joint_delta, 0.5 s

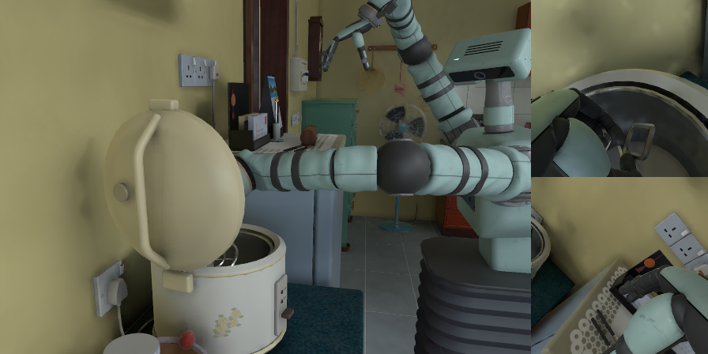R joints 152 37 -84 70 -111 119 -154, 404 38 573, 0 0 -100, 100 0 0, 81, tips 13 -10 103, 18 89 104, 3 90 105. L joints 91 66 -87 66 127 -55 36, 650 301 193, -12 -34 -93, -99 0 12, 7, tips 14 -21 90, 16 -43 92, 5 -37 58. Torso joints 258. Camera 355 1136 527, 22 -95 -21, -97 -22 0

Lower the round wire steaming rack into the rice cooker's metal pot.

R499501500502500500501500 L429463482479472601446496t500498499i501504498m500500500
